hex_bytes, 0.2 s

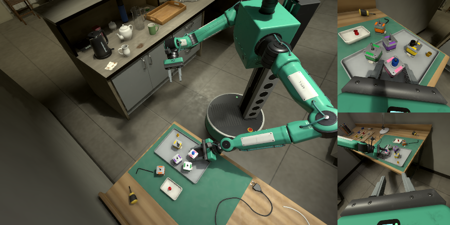R -27 684 716, 5 59 -81, -100 10 0, 46. L 52 900 337, -82 57 -1, 0 1 100, 54. Camera 1735, -8 81 57, 100 10 0

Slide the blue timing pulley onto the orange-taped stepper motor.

8347FF92380280A7A194A85B8037B37E77F580E986
